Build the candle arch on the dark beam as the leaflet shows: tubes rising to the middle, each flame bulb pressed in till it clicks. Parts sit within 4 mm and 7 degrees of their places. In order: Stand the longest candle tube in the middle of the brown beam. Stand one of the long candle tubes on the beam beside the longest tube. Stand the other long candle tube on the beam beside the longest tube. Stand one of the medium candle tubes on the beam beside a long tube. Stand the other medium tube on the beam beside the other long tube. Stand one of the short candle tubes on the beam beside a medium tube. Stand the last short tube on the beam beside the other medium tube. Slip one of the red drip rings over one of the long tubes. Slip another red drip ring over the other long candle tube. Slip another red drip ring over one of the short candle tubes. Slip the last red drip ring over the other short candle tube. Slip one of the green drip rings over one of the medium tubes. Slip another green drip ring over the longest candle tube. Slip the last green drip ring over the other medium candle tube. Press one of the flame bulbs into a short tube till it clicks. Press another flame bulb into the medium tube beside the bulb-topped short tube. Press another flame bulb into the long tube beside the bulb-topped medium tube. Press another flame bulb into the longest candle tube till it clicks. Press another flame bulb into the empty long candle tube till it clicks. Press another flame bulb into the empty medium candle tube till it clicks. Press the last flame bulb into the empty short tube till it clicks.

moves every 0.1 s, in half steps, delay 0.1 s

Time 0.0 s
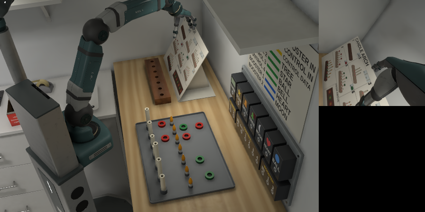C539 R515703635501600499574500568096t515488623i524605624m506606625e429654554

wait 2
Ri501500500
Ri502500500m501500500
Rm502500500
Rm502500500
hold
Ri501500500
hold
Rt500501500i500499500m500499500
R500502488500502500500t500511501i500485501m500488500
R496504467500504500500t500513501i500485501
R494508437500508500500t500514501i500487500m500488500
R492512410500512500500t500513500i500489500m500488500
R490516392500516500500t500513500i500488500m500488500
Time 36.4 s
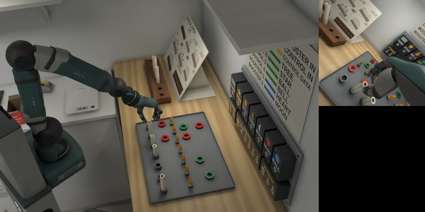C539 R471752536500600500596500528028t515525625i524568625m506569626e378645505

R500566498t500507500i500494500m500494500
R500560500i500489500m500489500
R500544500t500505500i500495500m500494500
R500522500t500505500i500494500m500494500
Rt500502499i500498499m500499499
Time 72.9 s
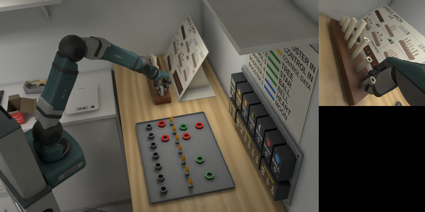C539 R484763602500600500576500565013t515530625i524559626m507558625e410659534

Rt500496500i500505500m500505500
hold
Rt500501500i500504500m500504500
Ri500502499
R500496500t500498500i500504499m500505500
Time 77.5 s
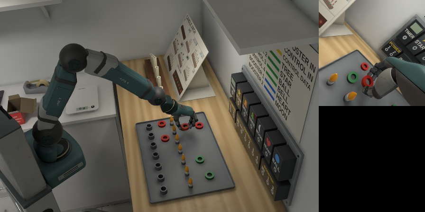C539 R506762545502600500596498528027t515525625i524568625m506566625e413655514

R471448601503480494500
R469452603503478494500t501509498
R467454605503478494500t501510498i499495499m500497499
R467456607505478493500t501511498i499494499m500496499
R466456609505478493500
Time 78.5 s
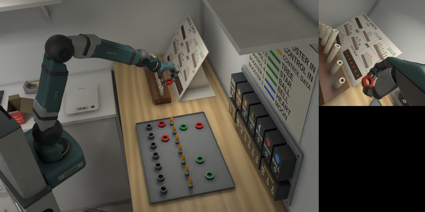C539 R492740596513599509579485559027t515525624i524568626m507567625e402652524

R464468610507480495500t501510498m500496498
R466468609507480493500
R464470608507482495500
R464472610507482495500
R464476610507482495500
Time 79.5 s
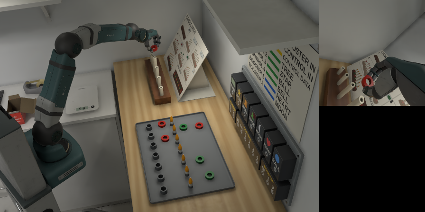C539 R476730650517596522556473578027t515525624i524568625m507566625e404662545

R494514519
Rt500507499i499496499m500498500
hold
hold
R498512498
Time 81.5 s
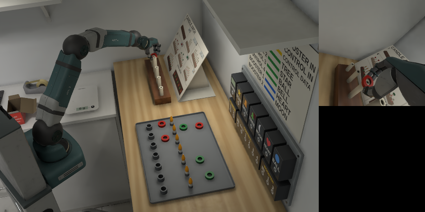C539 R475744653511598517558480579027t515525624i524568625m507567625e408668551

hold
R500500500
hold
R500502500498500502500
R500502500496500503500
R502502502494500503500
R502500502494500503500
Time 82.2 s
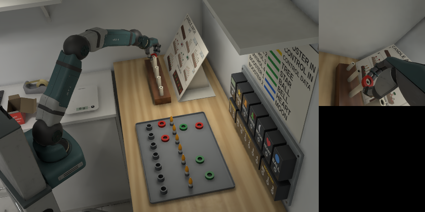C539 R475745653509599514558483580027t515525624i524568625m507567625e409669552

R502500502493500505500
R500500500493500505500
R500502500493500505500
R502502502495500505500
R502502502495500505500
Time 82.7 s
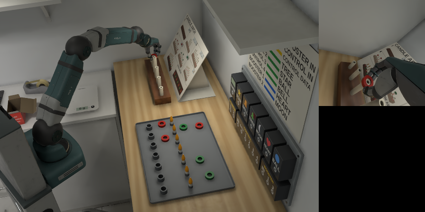C539 R475745653505600508559490580027t515525624i524568625m507567625e410671554

R502502500493500505500
R500502500493500505500
R502502502493500505500
R502500502494500503500
R502500500494500503500t502507498i500496499m499497499
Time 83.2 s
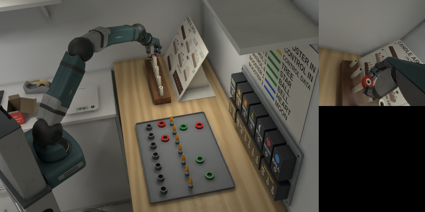C539 R476746653500600503559498581027t515525624i524568625m507567625e412674556

R500502500493500505500
R500502502493500505500
R502502502493500505500
R502502500493500505500
R502502500493500505500
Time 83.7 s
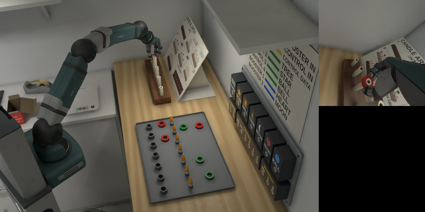C539 R476746653496600496559506580027t516525624i524568625m506566625e413678559

R500504502495500505500
R500514502495500505500
R502528502493500505500
R502548502t500507499m500498499
R502566500
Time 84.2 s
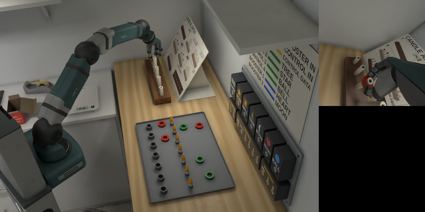C539 R476750653492599491559512580027t516525624i524568625m506566625e415683562

R500564500
R500552500t500505499
R500530500t500502500i500499500m500499500
Rt500499500i500501500m500501500
Rt500497500i500504500m500503500
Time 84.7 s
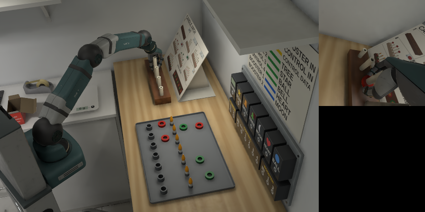C539 R476763654492599491559513580029t515524624i524569625m506567625e417685563

Rt500496500i500504500m500504500
R500500500
Rt500499500m500504500
hold
R500496500t500497500i500503500m500505500
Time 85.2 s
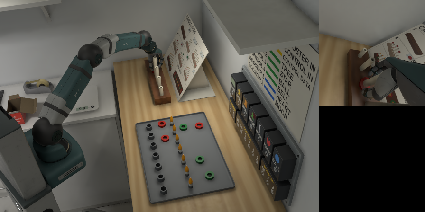C539 R476763654492599491559512580037t515521624i524573625m506572625e417685563

R500480500
R500460500
R500430498
R500408498
R501402494
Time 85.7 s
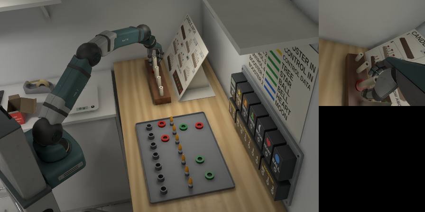C539 R476747653492599491559512580043t515518624i524576625m506576625e415682561

R500412486500502500500t500498500i499502500m501502500
R502426466
R503444444500504498500
R506466418500506496500
R506482402500508496500
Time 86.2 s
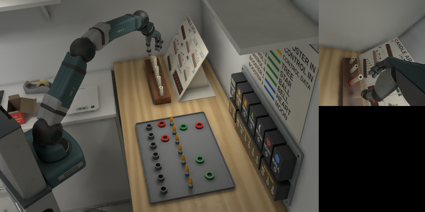C539 R477732642493599492561511578046t515516624i523577625m507578625e411670552

R507498392500508496500
R508510390501508494500
R509518392501508494500
R509522392501510494500
R509528392501510494500
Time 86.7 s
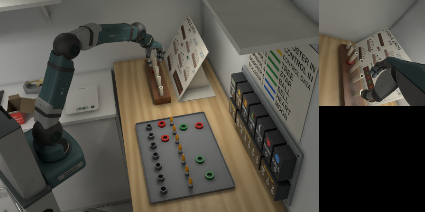C539 R478736612498600495569505573046t515516624i523577625m507578625e403656533

R509532392501512494500
R509534394499512496500
R511536397499512496500
R511538397499512494500
R509540394499514494500
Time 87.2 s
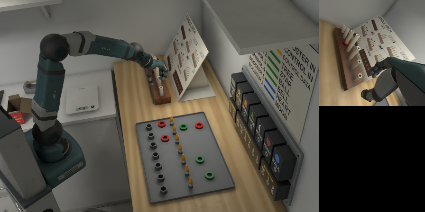C539 R480745585503600495576501565046t515516624i523577625m507578625e397650521

R509542396499514494500
R509544396499516494500
R510548401499516496500
R509548408499516496500
R507546430498512498500
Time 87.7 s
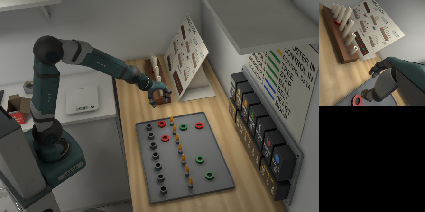C539 R482757561507600495585497553046t515516624i523577625m507578625e396649515

R506536454498508498500
R505522478
hold
hold
hold
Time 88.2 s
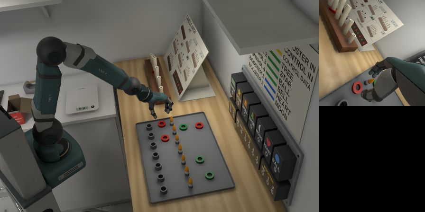C539 R483761557507600494586497552046t515516624i523577625m507578625e398649515

R502516498
R502534496t500502500
R502550496t501506500i500498500m500498500
R500554498t500505500i500496500m500495500
R500552500t500505500i500489500m500489500
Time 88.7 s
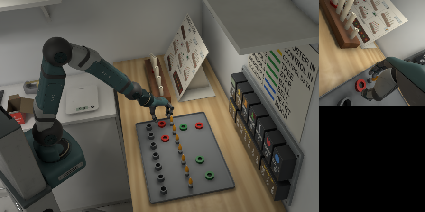C539 R483772556507600494586497551039t515521624i523575625m507574625e404652517

R500542500t500504500i500495500m500495500
R498524500t500504500i500495500m500495500
R498508500t500504500i500497500m500497500
Rt500504500
Rt501502499i500499499m500500499
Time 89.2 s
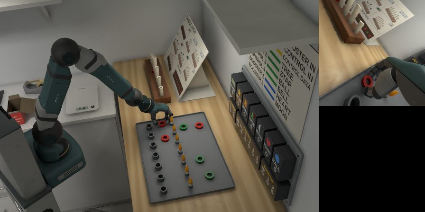C539 R483775556507600494586497551029t515524625i524569626m507567625e408653519

R500502500t501506498i500497499m499498499
R500490500t501510498i500496499m499497499
R501472504
R501454522500496502500i499494499m500497499
R503442543498490504500i499493499m500496499
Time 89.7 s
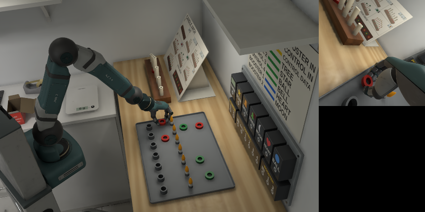C539 R483769559506600494585498553027t515526624i524569625m506566625e405652518

R506436563495486505500t501509499i499492499
R507432577495484507500t501509498
R504434585493482507500
R501436589493480507500
R501438593493482507500
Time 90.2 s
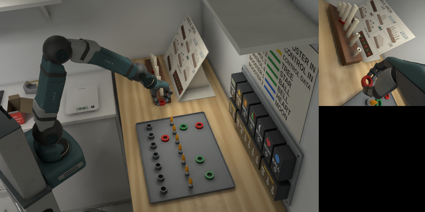C539 R484752579501599488575507566026t515525624i524568626m506565625e401651521

R499440593493482509500
R496440594493482507500
R494442596493482507500
R494446596493482507500
R492450598491482507500
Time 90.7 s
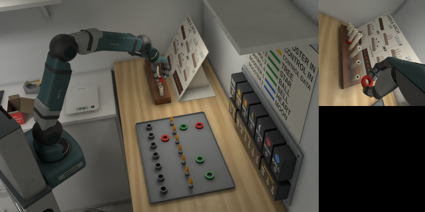C539 R484737603497598481562517577026t515525624i524568626m506565625e406656531

R490454599491482507500
R488458599493482507500
R486472593493484505500
R488486583496488503500
R491504559498492502500
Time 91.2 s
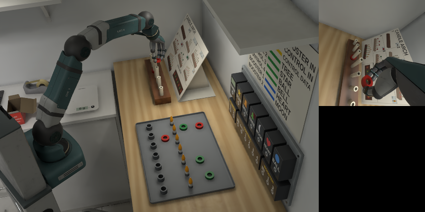C539 R481729624495596474550525583026t515525624i524568626m506565625e413667546

R494514533
R497512512500498500500
hold
hold
hold
R500512500502504500500
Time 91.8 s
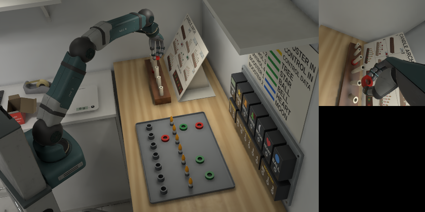C539 R480731629495596473548525584026t515525624i524568626m506565625e414670550

R502524498504510502500
R502532498506512503500
R502536498506514503500
R502534498504510500500
R502532498504506500500
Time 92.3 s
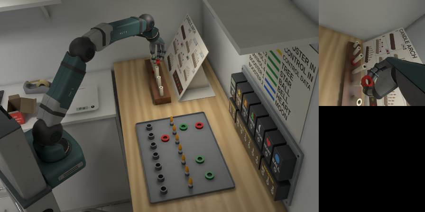C539 R480738629491597478556524580026t515525624i524568626m506565625e414670549

R500522500
R500512500
R497504494
R493502489
R493502491502502498500
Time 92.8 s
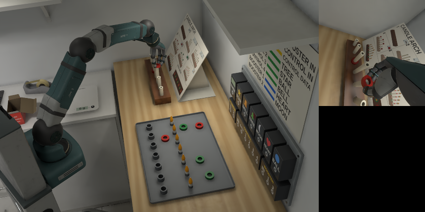C539 R480742628491597479557523579026t515525624i524568626m506565625e414669548

R497506496506502497500
R498508498509502493500
R500508500509502493500
R500504500507502495500
Rt502510498i498493498
